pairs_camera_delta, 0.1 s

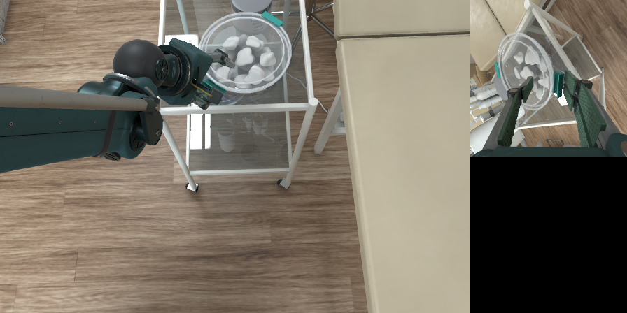R -41 -178 914, 36 -11 93, -51 81 30, 75. Camera 1661, -3 -34 -94

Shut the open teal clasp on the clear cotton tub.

position x=+2 y=-1 z=+1 rotation rx=-2.8 ry=-1.7 rz=+0.7 grip=-4
